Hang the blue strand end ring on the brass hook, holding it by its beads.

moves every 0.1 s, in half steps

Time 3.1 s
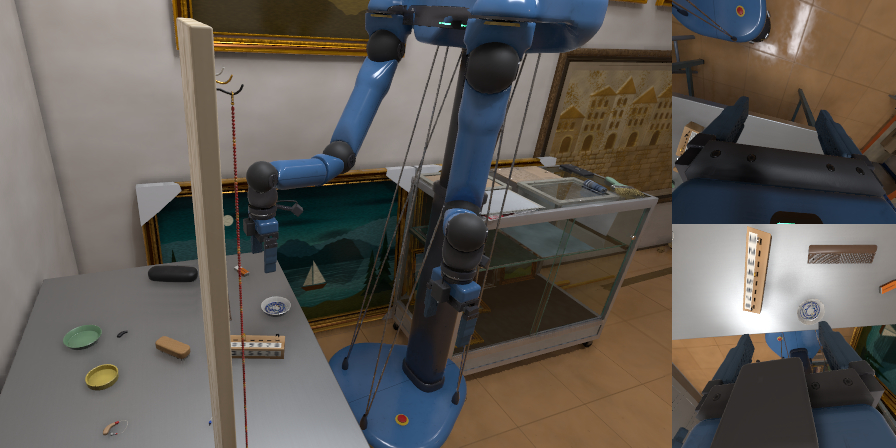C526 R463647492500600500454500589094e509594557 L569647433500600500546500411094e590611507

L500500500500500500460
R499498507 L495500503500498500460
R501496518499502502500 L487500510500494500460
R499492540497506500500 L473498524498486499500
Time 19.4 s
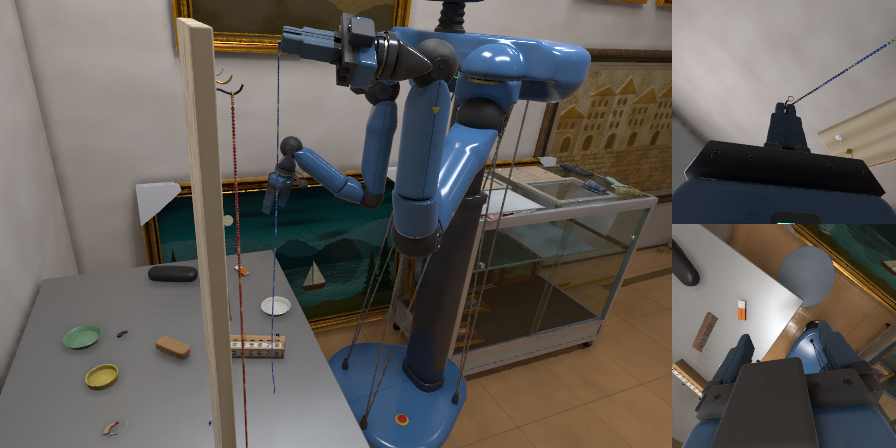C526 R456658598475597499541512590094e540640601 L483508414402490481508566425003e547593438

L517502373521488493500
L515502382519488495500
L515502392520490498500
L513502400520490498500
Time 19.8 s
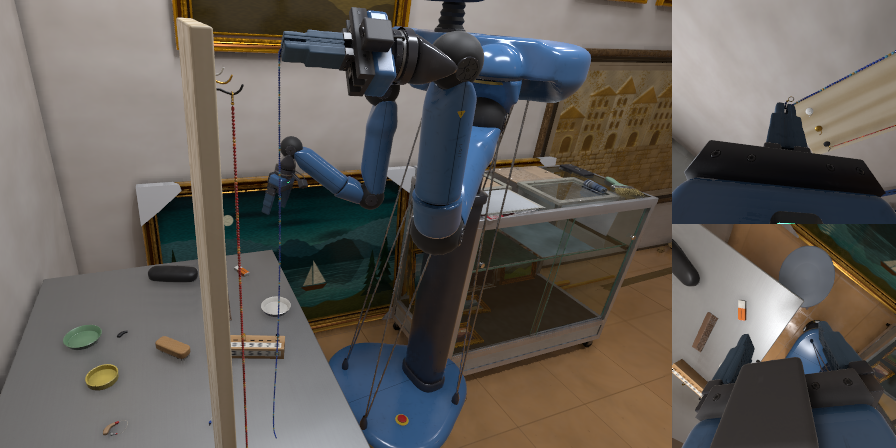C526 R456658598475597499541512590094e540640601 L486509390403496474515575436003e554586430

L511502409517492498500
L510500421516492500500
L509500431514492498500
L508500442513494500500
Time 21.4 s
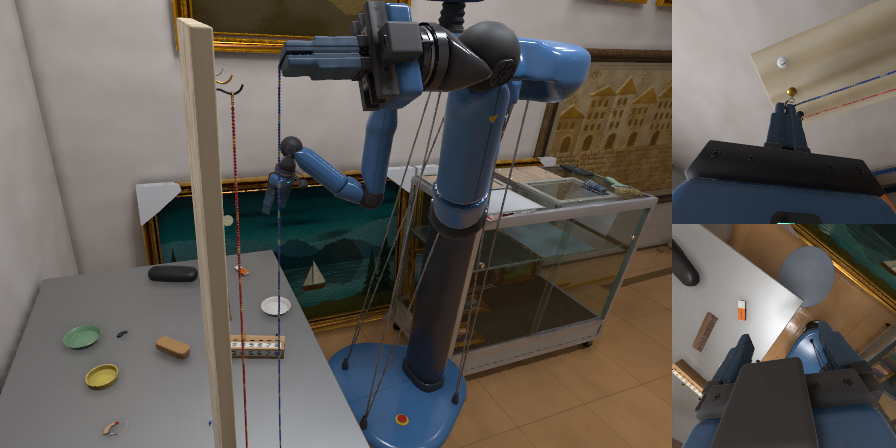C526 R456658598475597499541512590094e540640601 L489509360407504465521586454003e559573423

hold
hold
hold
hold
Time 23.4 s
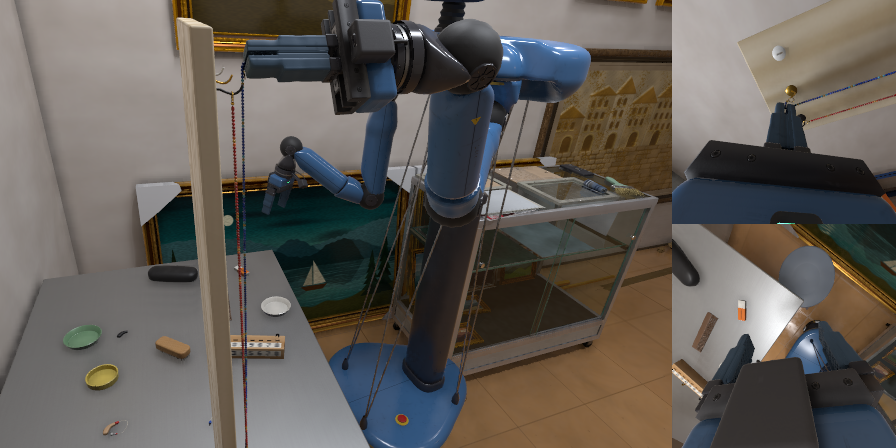C526 R456658598475597499541512590094e540640601 L482509353406504465521586454003e556567422

L498500499
hold
hold
hold
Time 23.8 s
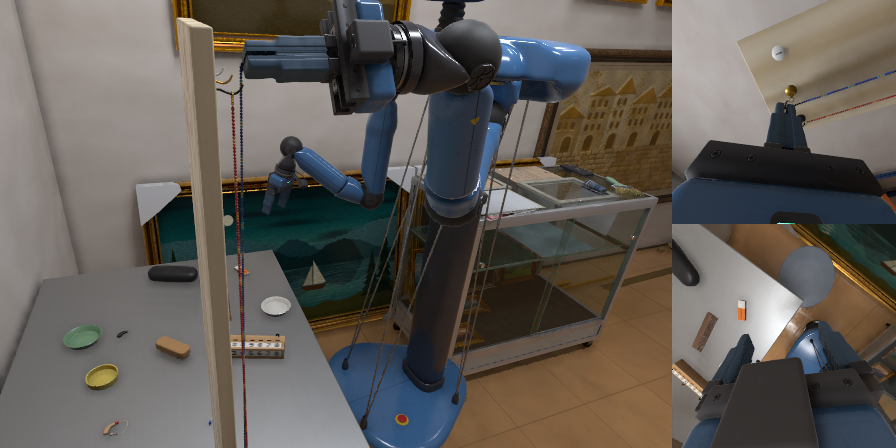C526 R456658598475597499541512590094e540640601 L481509353407504465521586454003e556567422

hold
hold
hold
hold
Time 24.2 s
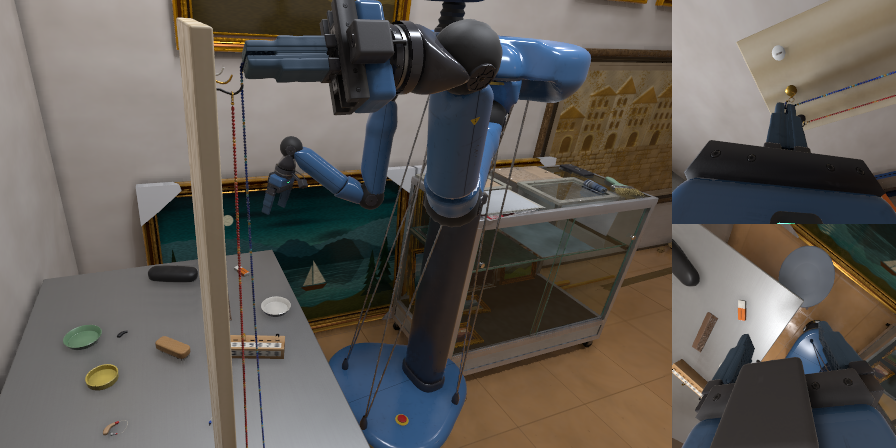C526 R456658598475597499541512590094e540640601 L481509353407504465521586454003e556567422

hold
hold
hold
hold
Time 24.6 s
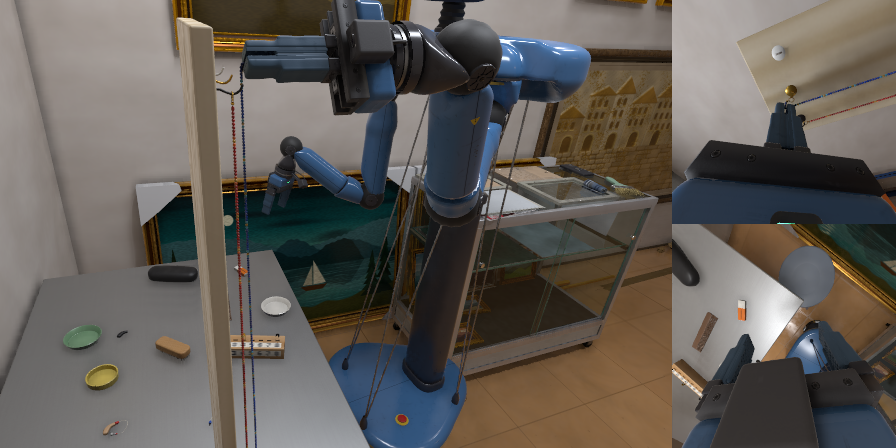C526 R456658598475597499541512590094e540640601 L481509353407504465521586454003e556567422

hold
L498500499
L497500497
L494498498
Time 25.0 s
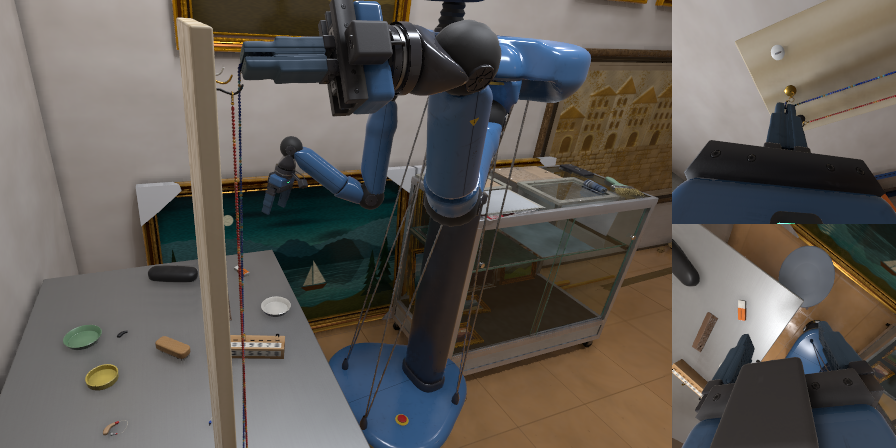C526 R456658598475597499541512590094e540640601 L481510352407504465521586454003e556567422

L493498499
L493498499
L494498498
L494500498
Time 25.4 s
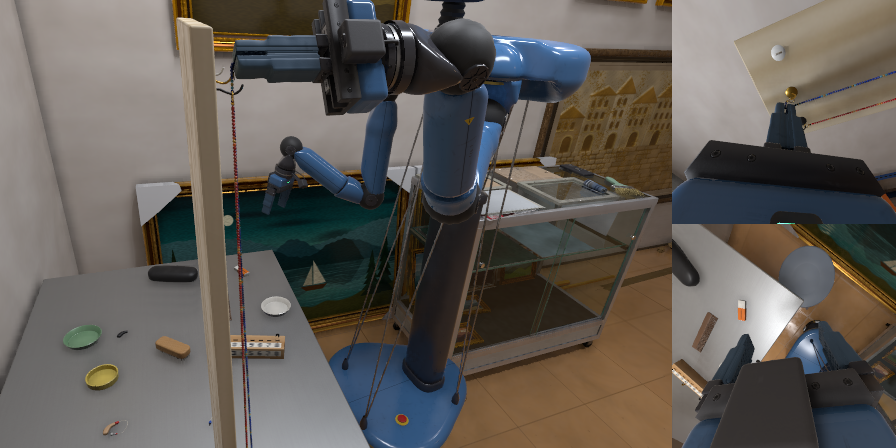C526 R456658598475597499541512590094e540640601 L479509352407504465521586454003e555566422

L494500498
L495500496
L498502496
L501504496502500501500
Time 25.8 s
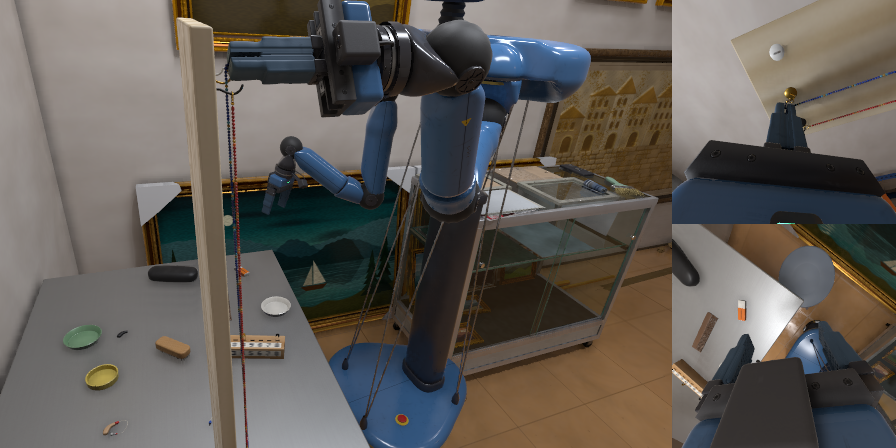C526 R456658598475597499541512590094e540640601 L478510351406503465521586454003e555565422

L504504495504500501500
L503504497507500503500
L501504498513500506500
L500506497518498507500
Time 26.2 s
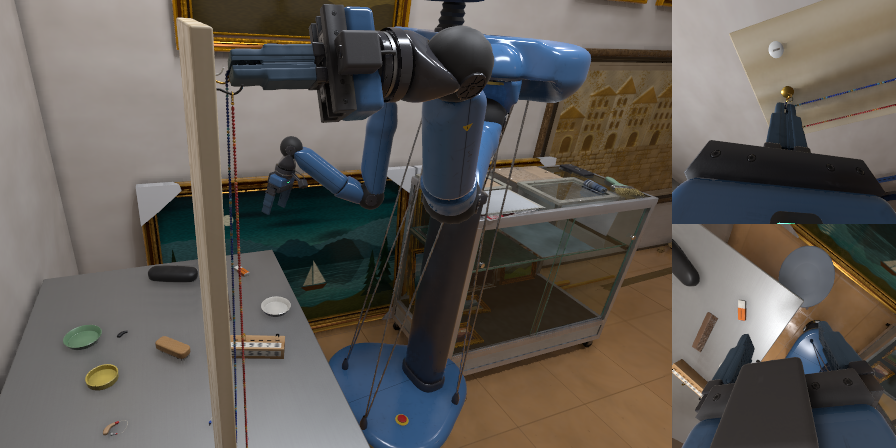C526 R456657598475597499541512590094e540640601 L479511350406504465518591462003e555566422

L500506497521498509500
L498506499522500510500
L498504499525500510500
L501506498528498510500
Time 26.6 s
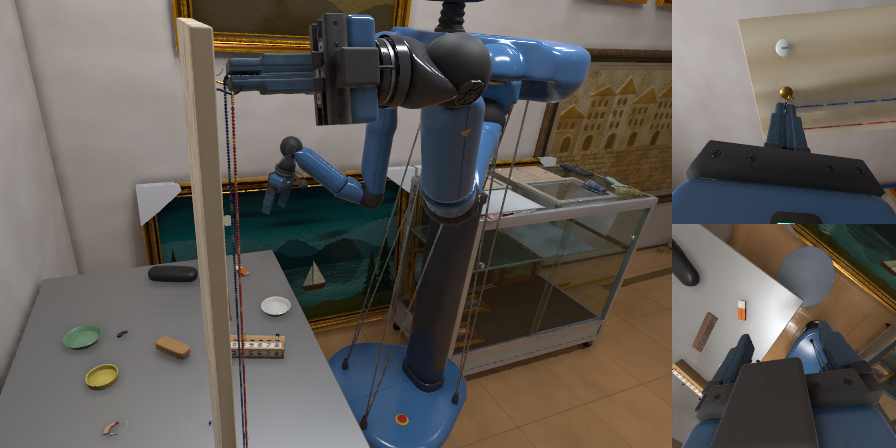C526 R456658598475597499541512590094e540640601 L478513349407504465511597480003e555567422

L500506500530498511500
L498506499528500513500
L498506499528500513500
L500506500530498511500
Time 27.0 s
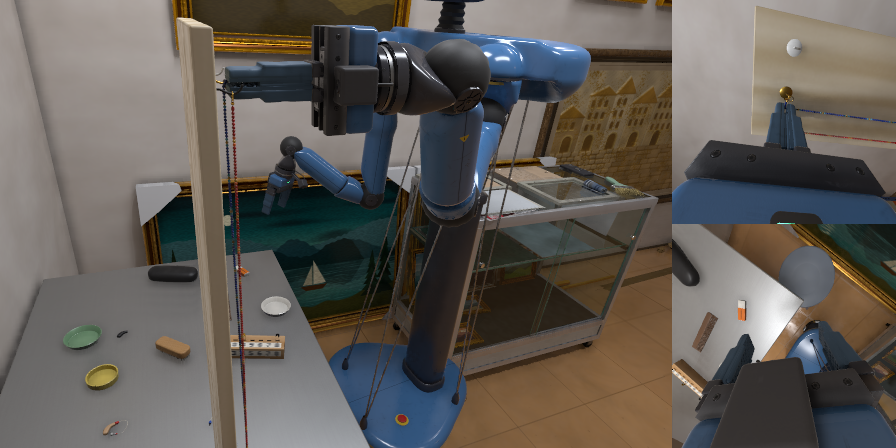C526 R456658598475597499541512590094e540640601 L478514349407503465503600502003e555568423

L500506500530498511500
L500506500530500511500
L500506500528500513500
L499506502527498511500
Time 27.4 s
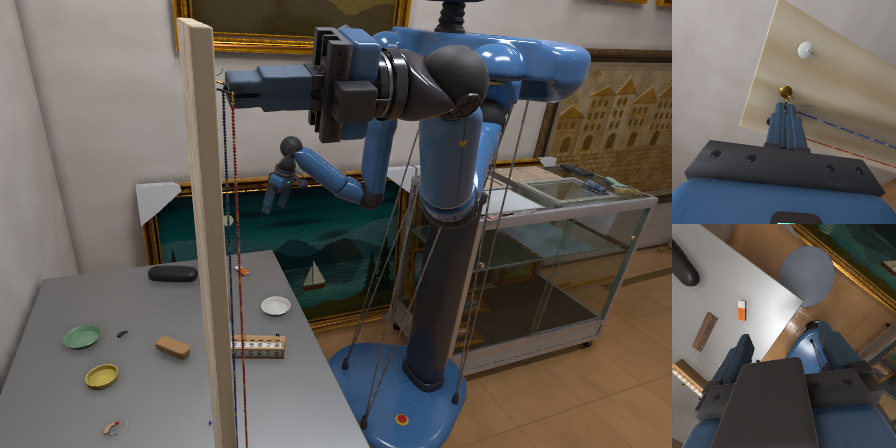C526 R456658598475597499541512590094e540640601 L478516349406503465494597525003e555569423

L499506502519498508500
L500502503512500504500
L502500501506500502500
hold
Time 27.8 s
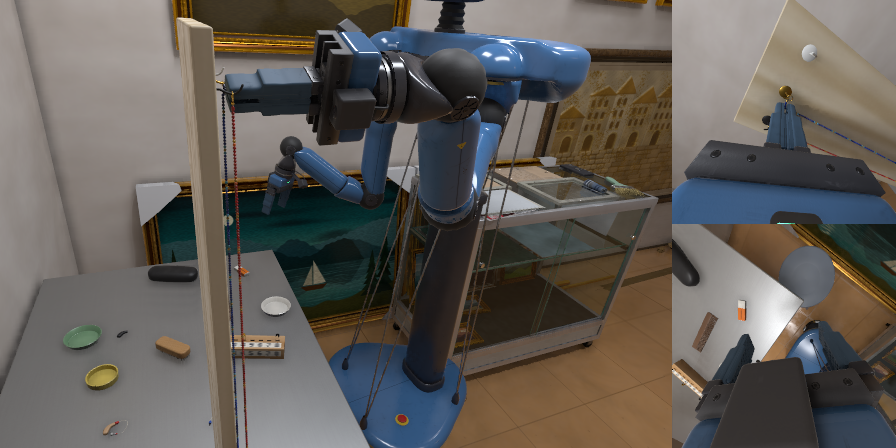C526 R456658598475597499541512590094e540640601 L478516349407503464491594533003e555570423

hold
hold
hold
hold
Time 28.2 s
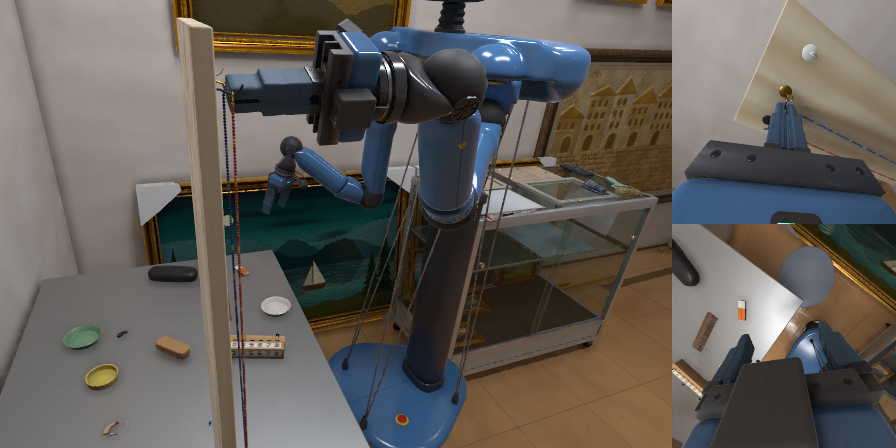C526 R456658598475597499541512590094e540640601 L478516349407503464491594533003e555570423

hold
hold
hold
hold
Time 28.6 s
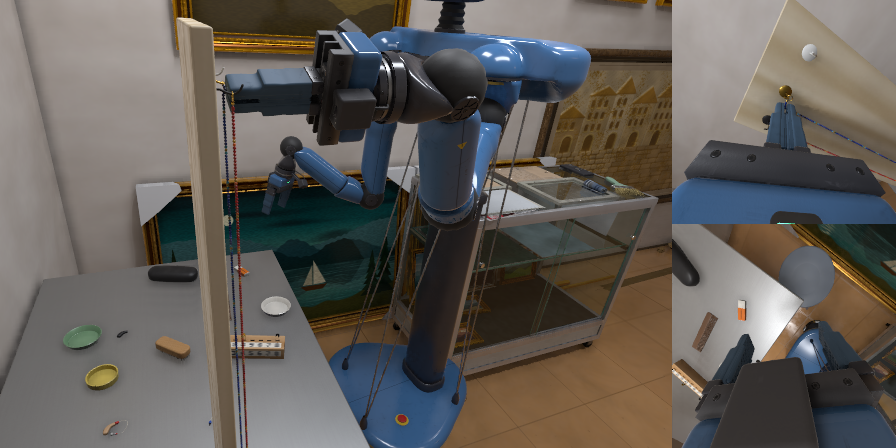C526 R456658598475597499541512590094e540640601 L478516349407503464491594533003e555570423

L500500500507500503500
L499502502515500507500
L499504502524500509500
L500506503530500511500
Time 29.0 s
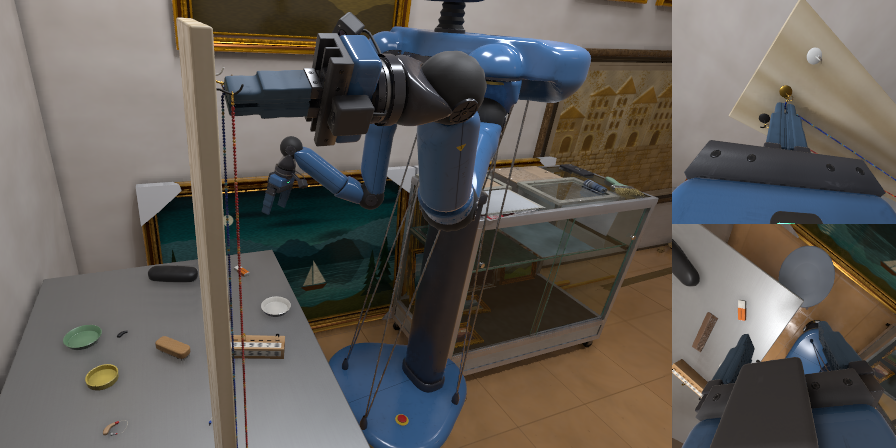C526 R456658598475597499541512590094e540640601 L478517349406504465486588546003e555570423

L499506504531498512500
L499506504531498512500
L499506504531498512500
L499506504531498512500
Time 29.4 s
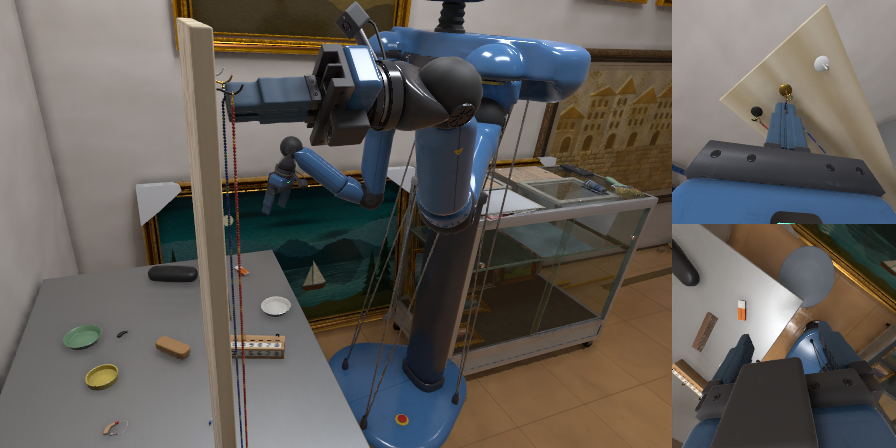C526 R456658598475597499541512590094e540640601 L477519350407504464478572566003e555572424

L498504506533500513500
L498504506533500513500
L498504506531498512500
L498504506531498512500
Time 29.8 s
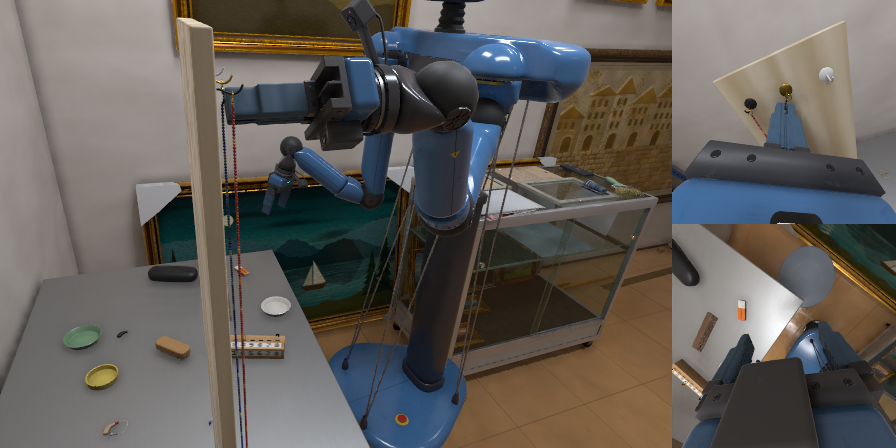C526 R456658598475597499541512590094e540640601 L477520352407504464471551581003e555573424

L498502506531498512500
L498502506531500512500
L499502507533500513500
L499502507531498512500
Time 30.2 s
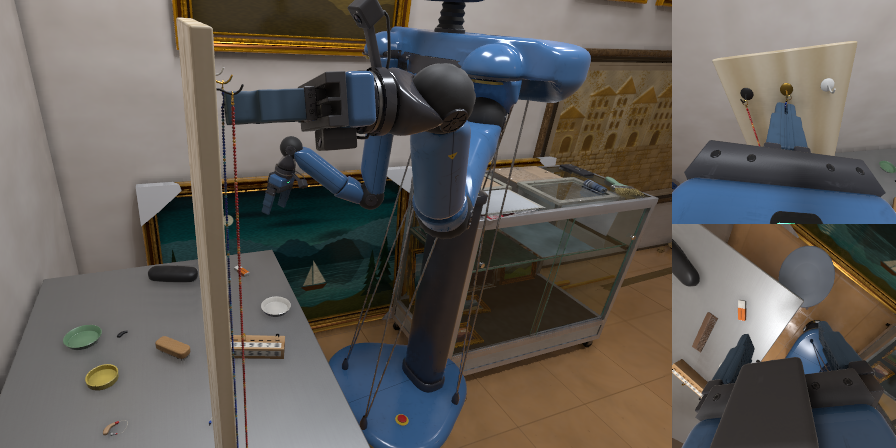C526 R456658598475597499541512590094e540640601 L476520353406504465467529590003e554575425

L498500506527498511500
L498500506522500510500
L498500506516500505500
L497500503510500503500
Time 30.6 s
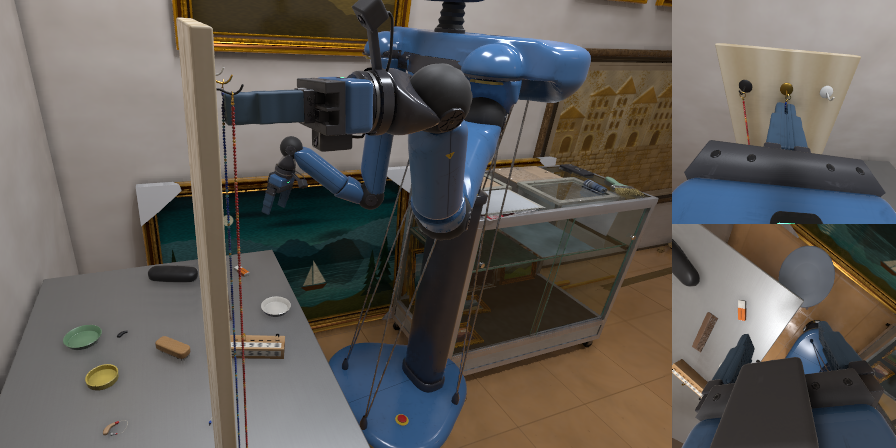C526 R456658598475597499541512590094e540640601 L476521354407504465465510593003e554576426

hold
hold
hold
hold
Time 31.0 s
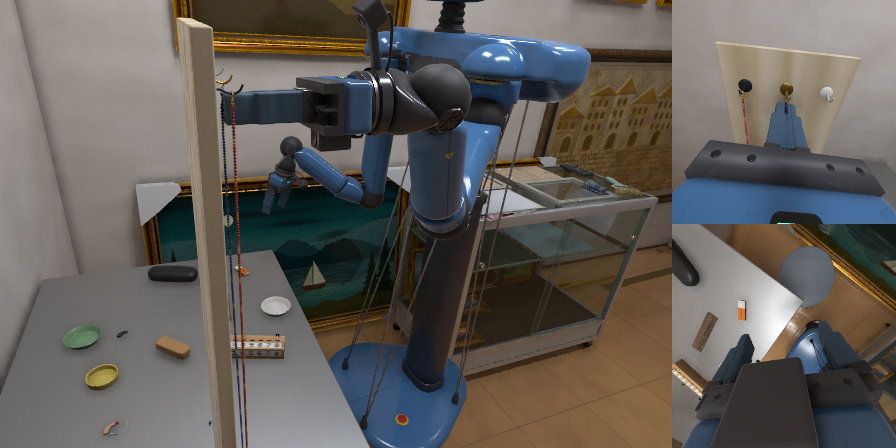C526 R456658598475597499541512590094e540640601 L476521354406504465465509593003e554576426

hold
L502498501
hold
hold
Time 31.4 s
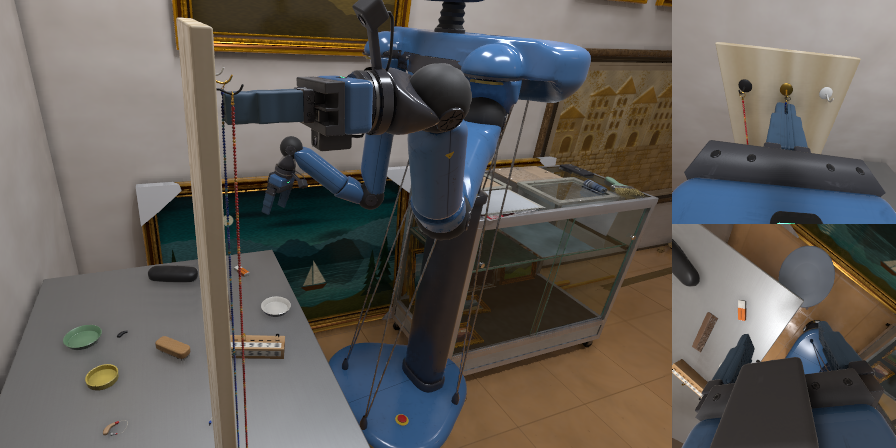C526 R456658598475597499541512590094e540640601 L476520354406504465465509593003e554576426

hold
hold
hold
hold
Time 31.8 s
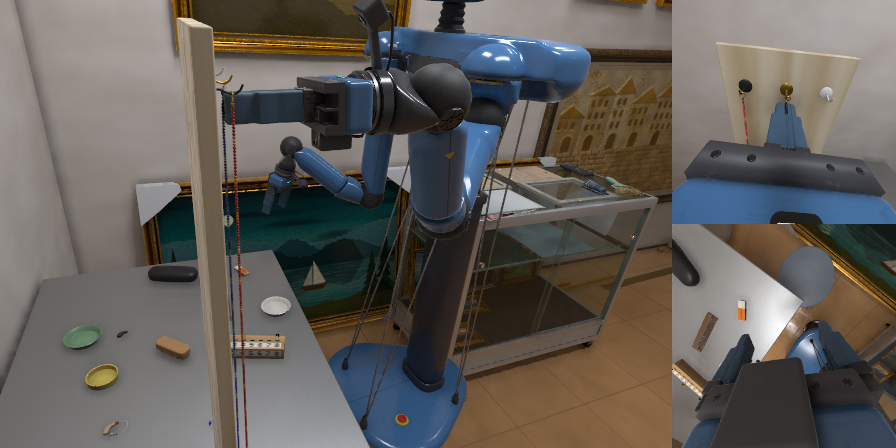C526 R456658598475597499541512590094e540640601 L476520354406504465465509593003e554576426

hold
hold
hold
hold
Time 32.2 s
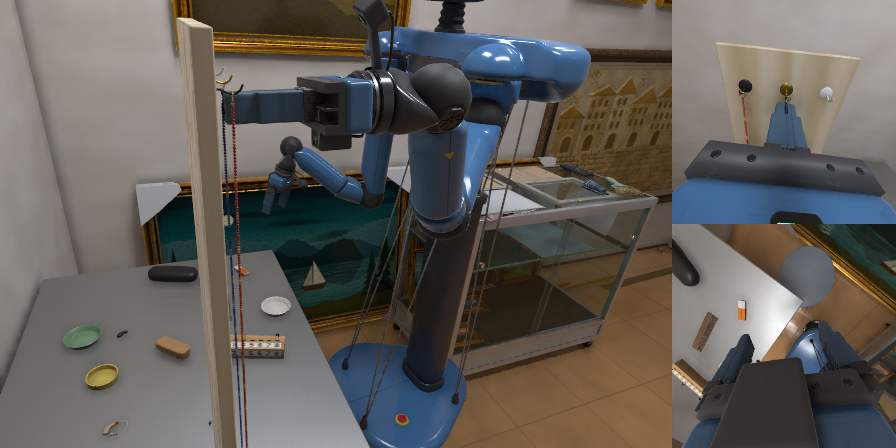C526 R456658598475597499541512590094e540640601 L476520354406504465465509593003e554576426

hold
hold
hold
L502500501
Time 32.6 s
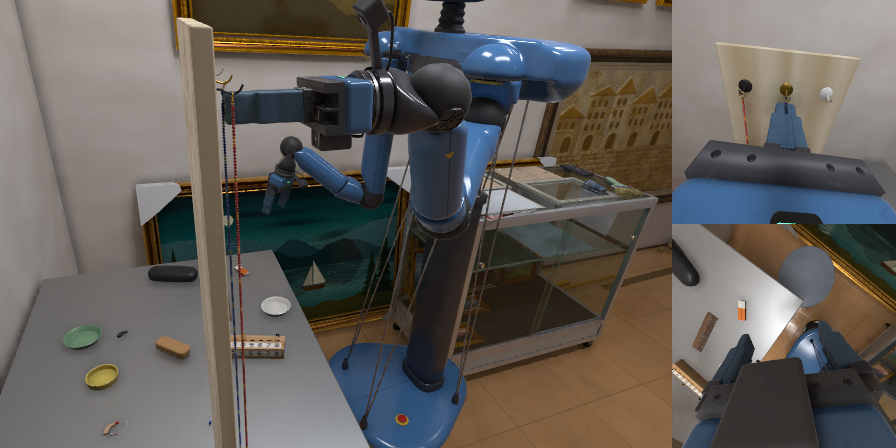C526 R456658598475597499541512590094e540640601 L476520354406504465465509593003e554576426

L502502501
hold
hold
hold
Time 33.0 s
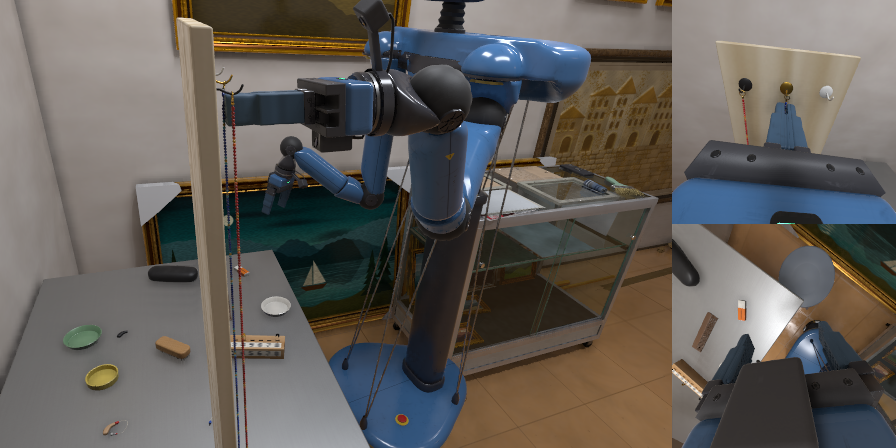C526 R456658598475597499541512590094e540640601 L476521354406504465465509593003e554576426

hold
hold
hold
hold
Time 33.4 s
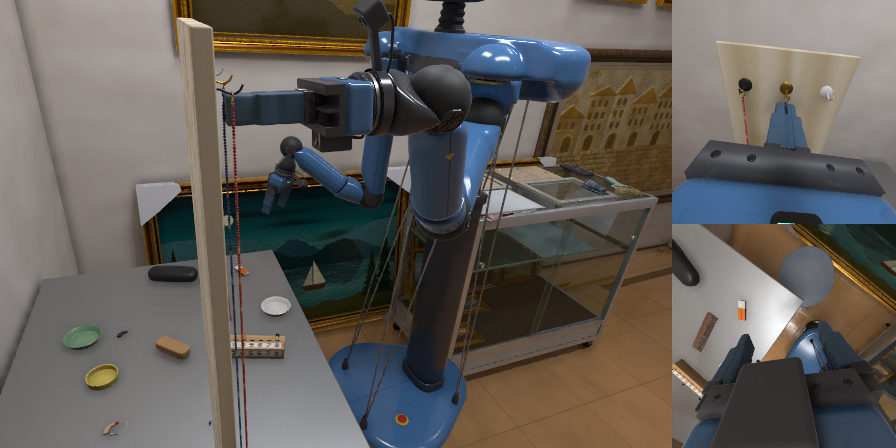C526 R456658598475597499541512590094e540640601 L476521354406504465465509593003e554576426

hold
hold
hold
hold
L500500500500500500510
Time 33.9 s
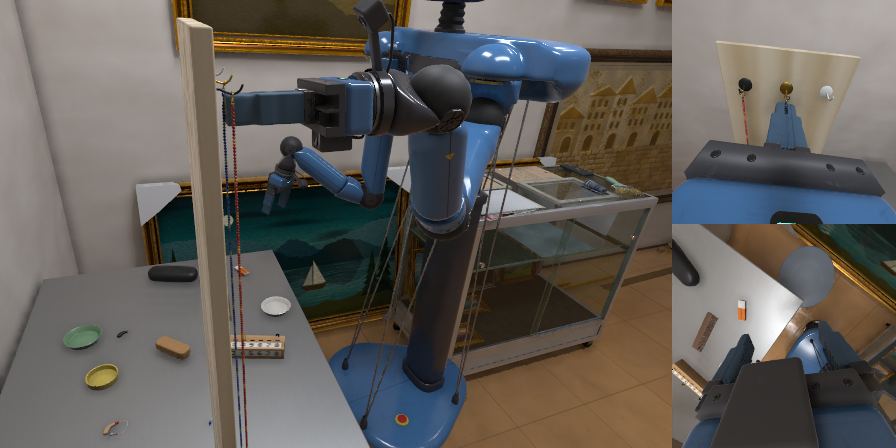C526 R456658598475597499541512590094e540640601 L476521354406504465465509593003e554576426

hold
hold
hold
hold
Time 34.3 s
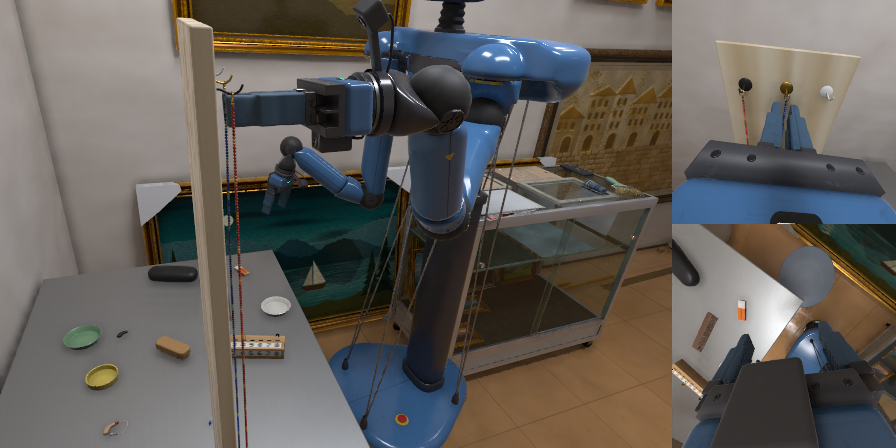C526 R456658598475597499541512590094e540640601 L476521354406504465465509593013e554576426

hold
hold
hold
hold
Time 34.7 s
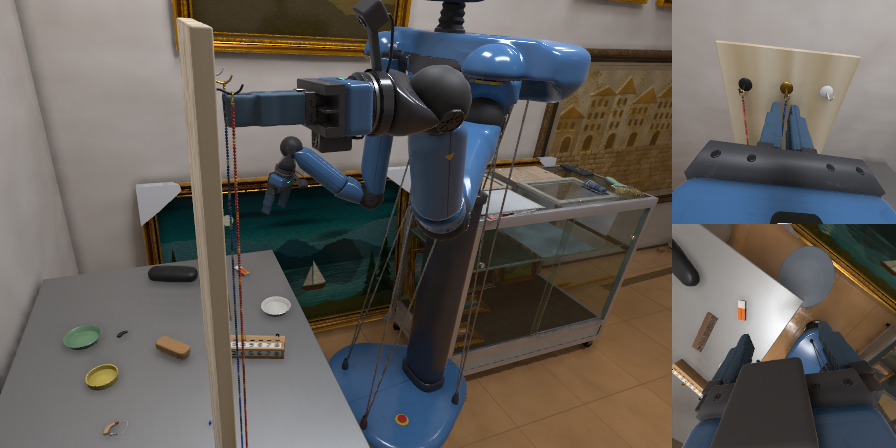C526 R456658598475597499541512590094e540640601 L476521354406504465465509593013e554576426

hold
hold
L506500502
L513500506
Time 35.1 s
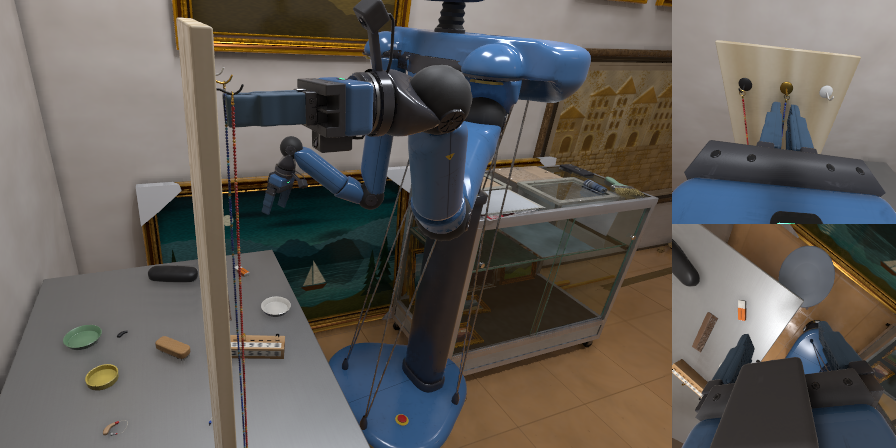C526 R456658598475597499541512590094e540640601 L476521354406504465465509593013e554576426

L525498510
L536498513
L547498518
L557498522
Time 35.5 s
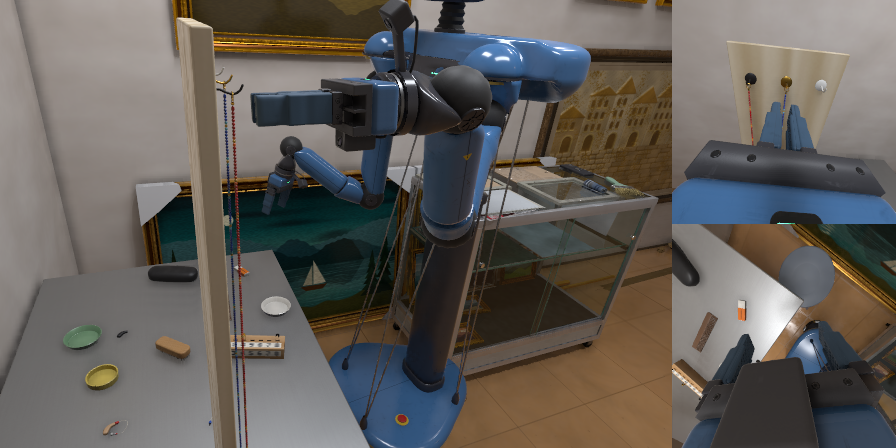C526 R456658598475597499541512590094e540640601 L484521357407503465465509593013e558580425

L561500523
L555500521
L540498517
L524500512
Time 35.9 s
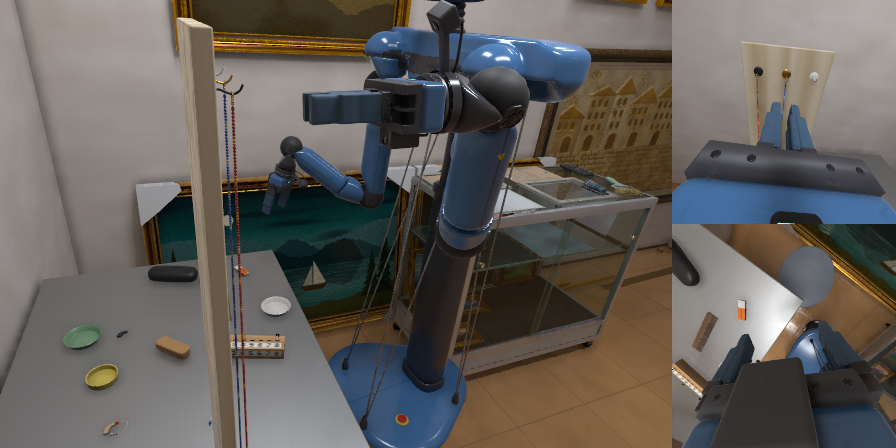C526 R456657598475597499541512590094e540640601 L496521361407503464465509593013e564585425

hold
L502498501
hold
hold
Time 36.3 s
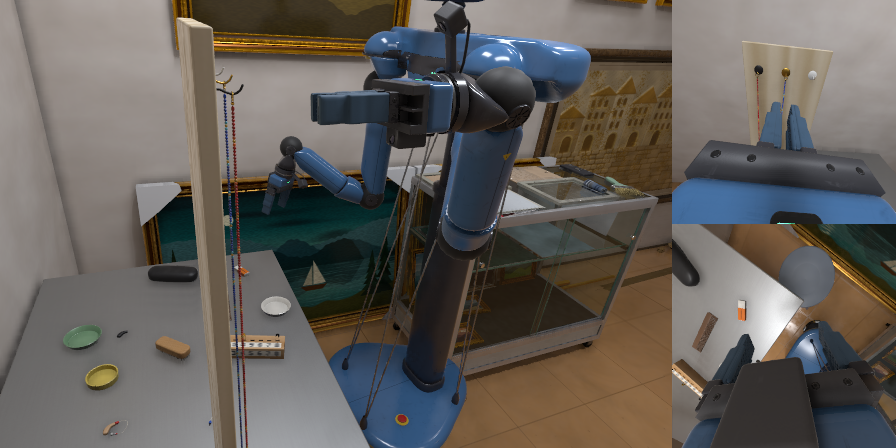C526 R456658598475597499541512590094e540640601 L497521362406504465465509593013e565585425

hold
hold
hold
hold
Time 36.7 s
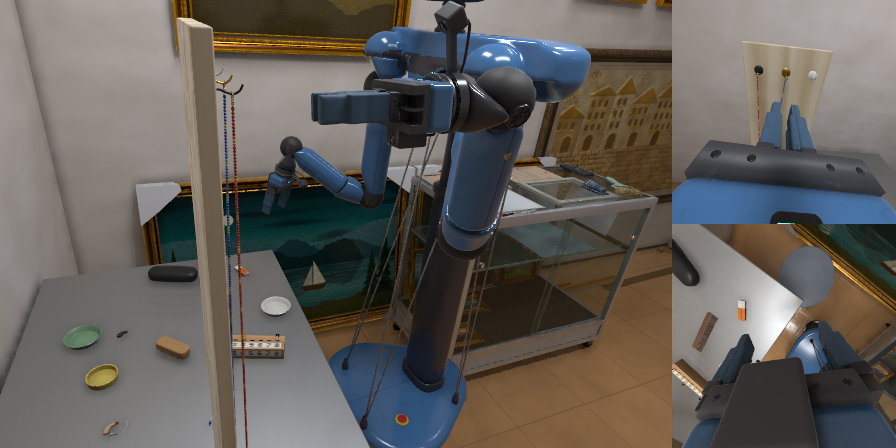C526 R456657598475597499541512590094e540640601 L497521362406504465465509593013e565585425

hold
hold
hold
hold
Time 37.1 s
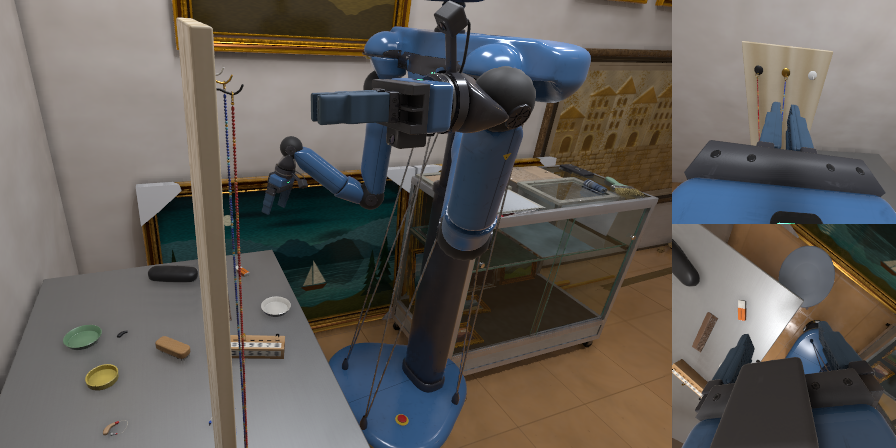C526 R456658598475597499541512590094e540640601 L497521362406504465465509593013e565585425

hold
hold
hold
hold
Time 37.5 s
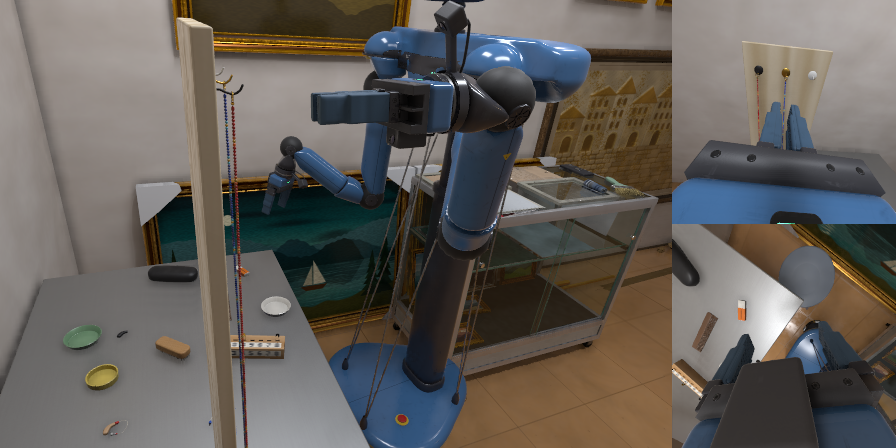C526 R456658598475597499541512590094e540640601 L497521362406504465465509593013e565585425

hold
hold
hold
hold
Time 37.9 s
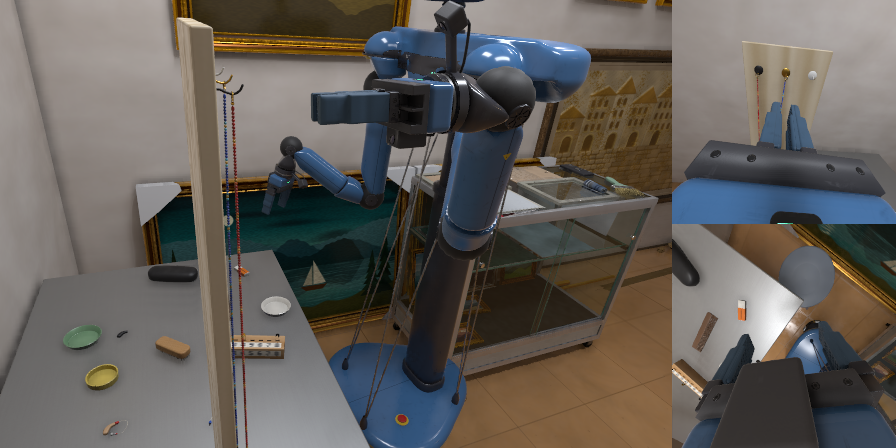C526 R456658598475597499541512590094e540640601 L497521362406504465465509593013e565585425

hold
hold
hold
hold
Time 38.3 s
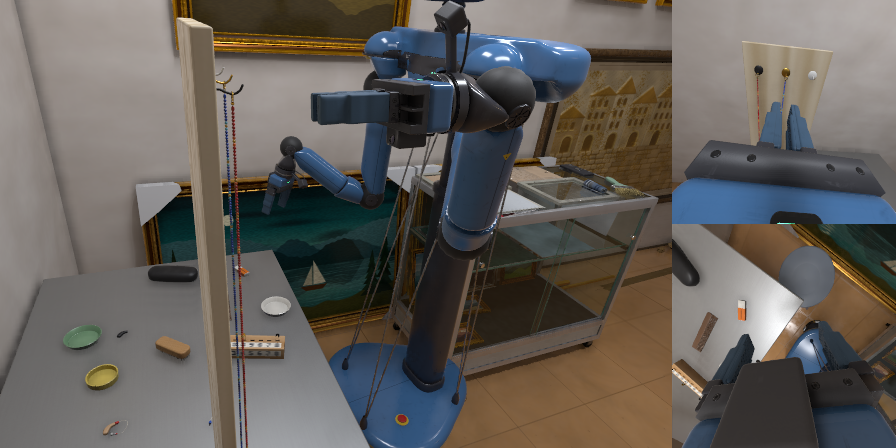C526 R456658598475597499541512590094e540640601 L497521362406504465465509593013e565585425

hold
hold
hold
hold
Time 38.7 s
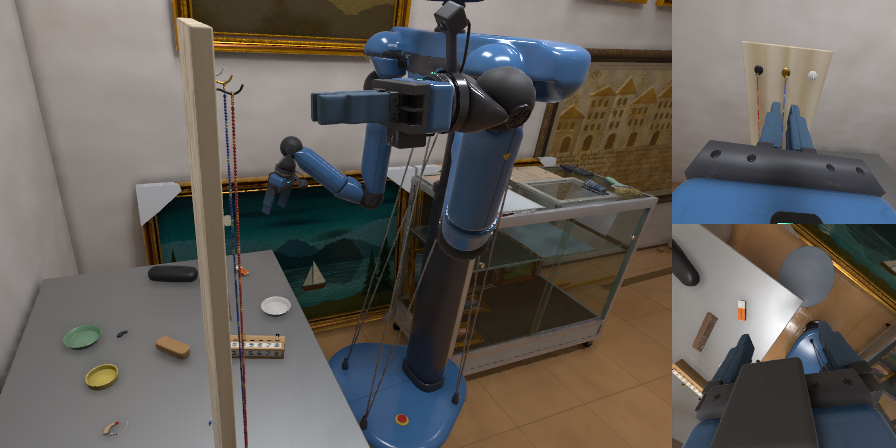C526 R456658598475597499541512590094e540640601 L497521362406504465465509593013e565585425

hold
hold
hold
hold
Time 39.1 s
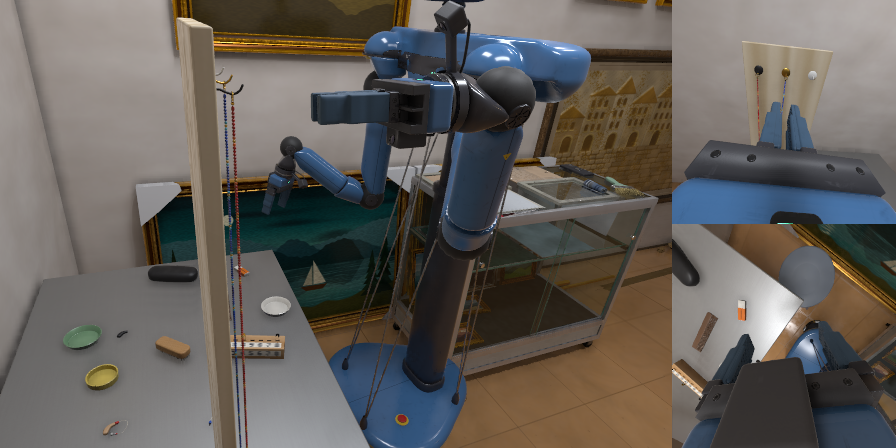C526 R456658598475597499541512590094e540640601 L497521362406504465465509593013e565585425

hold
hold
hold
hold
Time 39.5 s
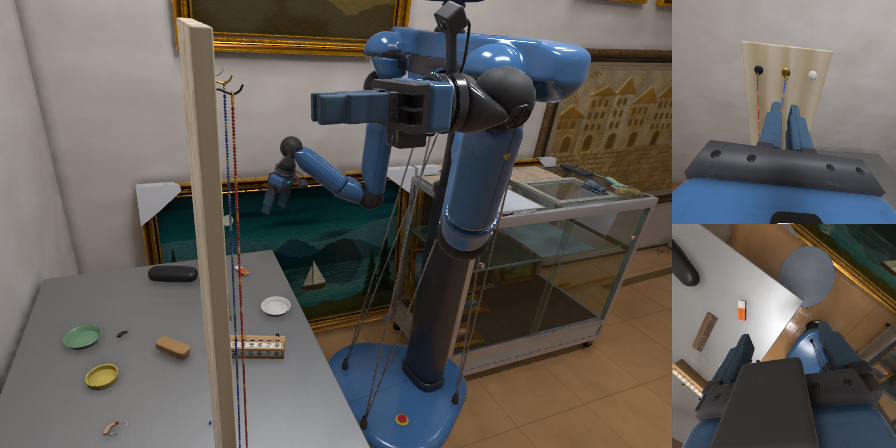C526 R456658598475597499541512590094e540640601 L497521362406504465465509593013e565585425

hold
hold
hold
hold
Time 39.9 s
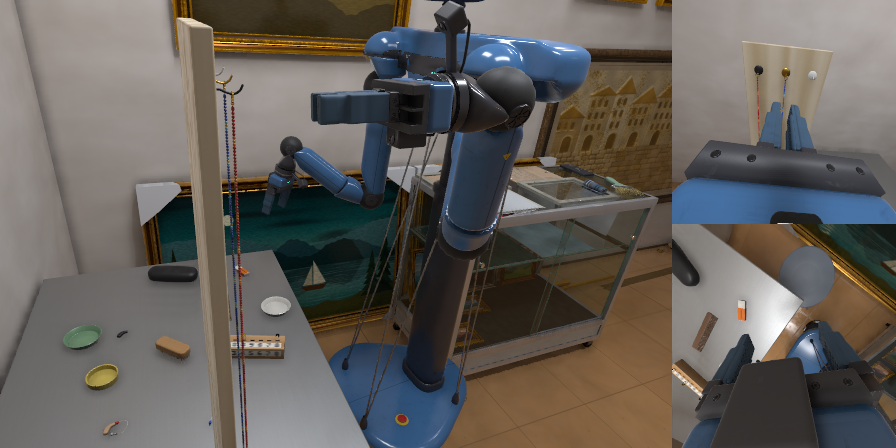C526 R456658598475597499541512590094e540640601 L497521362406504465465509593013e565585425

hold
hold
hold
hold
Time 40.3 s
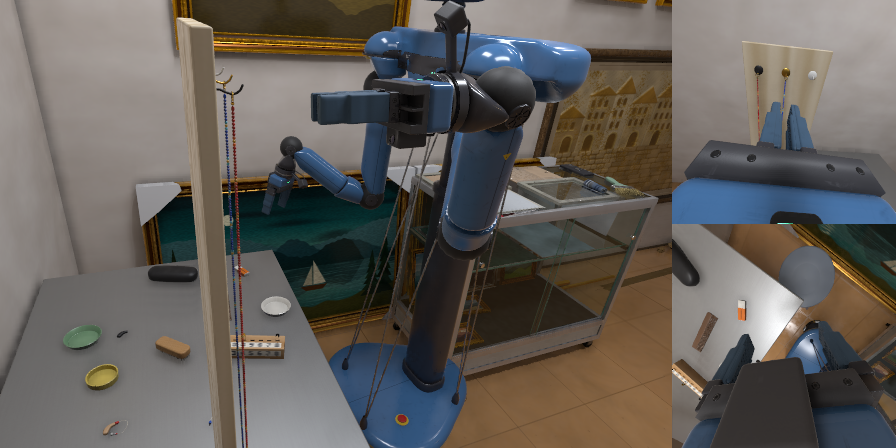C526 R456658598475597499541512590094e540640601 L497521362406504465465509593013e565585425

hold
hold
hold
hold
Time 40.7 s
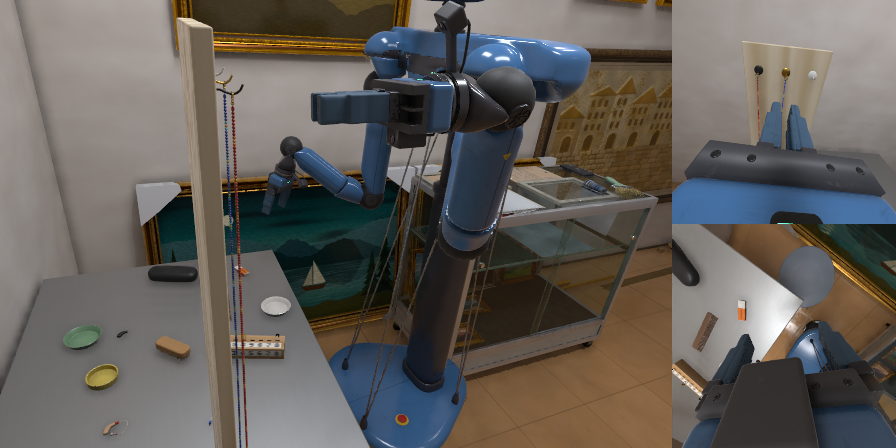C526 R456658598475597499541512590094e540640601 L497521362406504465465509593013e565585425

hold
hold
hold
hold
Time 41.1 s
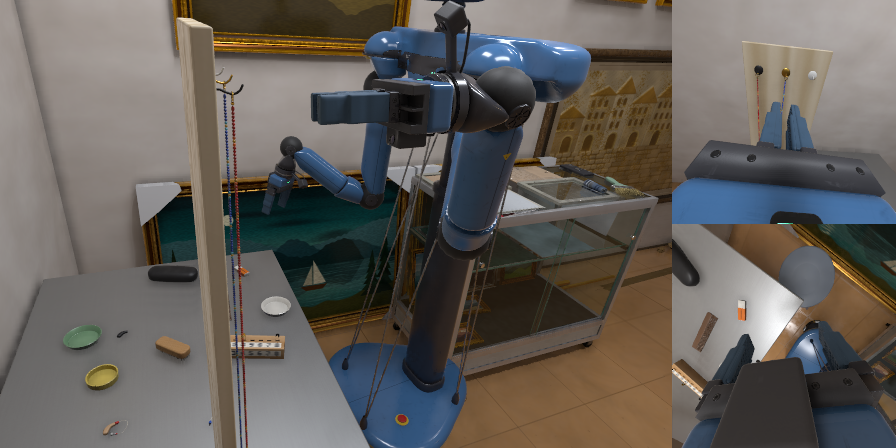C526 R456658598475597499541512590094e540640601 L497521362406504465465509593013e565585425

hold
hold
hold
hold
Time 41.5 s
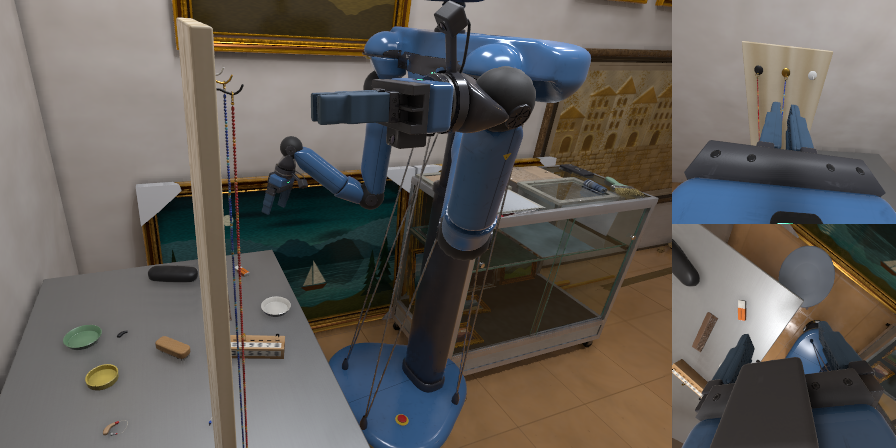C526 R456658598475597499541512590094e540640601 L497521362406504465465509593013e565585425

hold
hold
hold
hold
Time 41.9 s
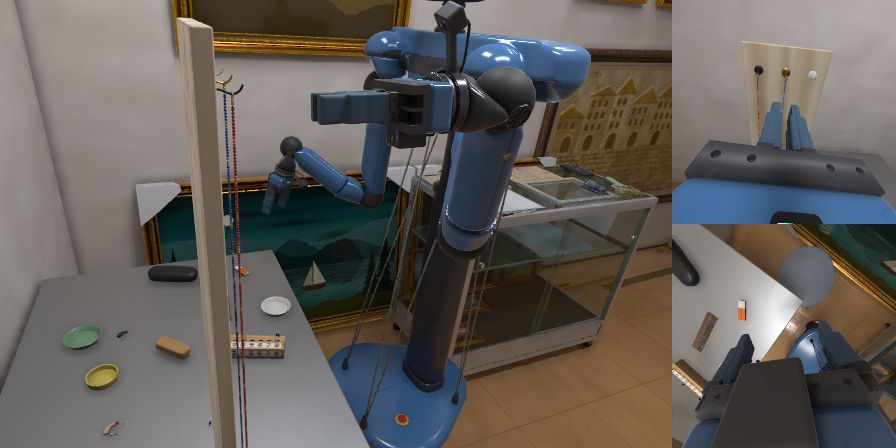C526 R456658598475597499541512590094e540640601 L497521362406504465465509593013e565585425

hold
hold
hold
hold
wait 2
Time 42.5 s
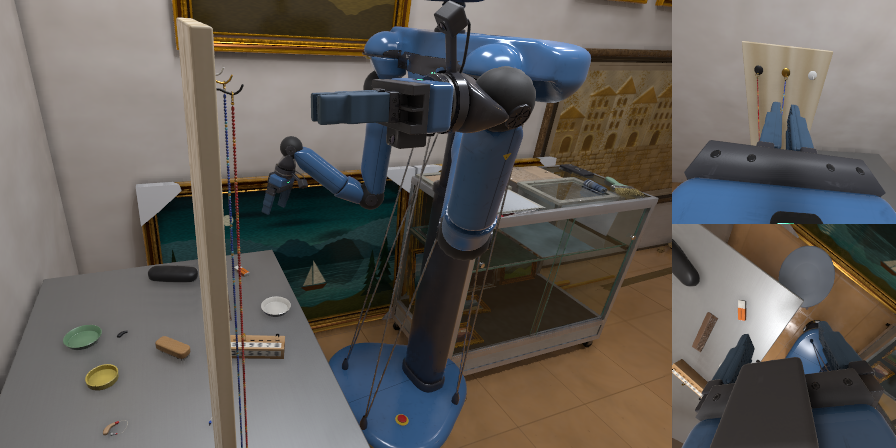C526 R456658598475597499541512590094e540640601 L497521362406504465465509593013e565585425

hold
hold
